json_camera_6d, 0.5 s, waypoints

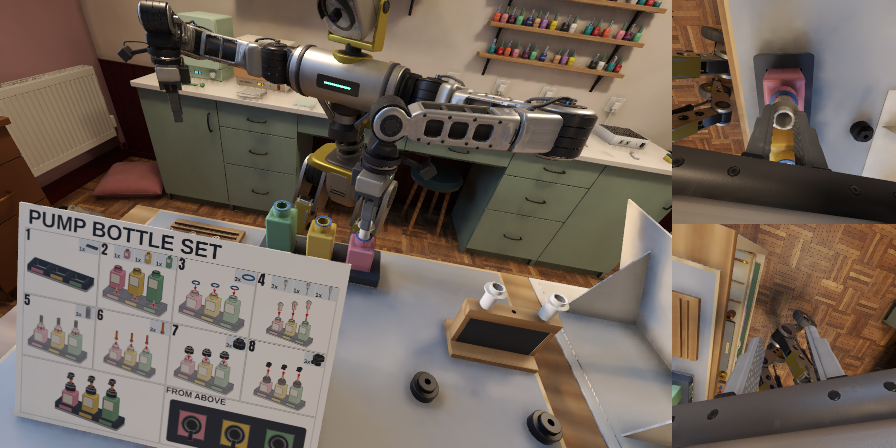R -413 -289 790, -11 78 62, -37 -61 70, 45. L 65 -8 619, -10 78 61, -39 54 -75, 21. Base. Camera 533, 11 -78 -62
{"right": {"position": [-0.413, -0.289, 0.790], "rotation": [-0.921, 0.153, -0.357, -0.373, -0.609, 0.701], "gripper": 0.045}, "left": {"position": [0.065, -0.008, 0.619], "rotation": [0.915, 0.317, -0.249, -0.389, 0.536, -0.749], "gripper": 0.021}, "base": [0.000, 0.000, 0.000]}

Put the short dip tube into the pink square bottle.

{"right": {"position": [-0.413, -0.289, 0.790], "rotation": [-0.921, 0.153, -0.357, -0.373, -0.609, 0.701], "gripper": 0.045}, "left": {"position": [0.064, 0.003, 0.628], "rotation": [0.915, 0.317, -0.249, -0.390, 0.536, -0.749], "gripper": 0.018}, "base": [0.000, 0.000, 0.000]}
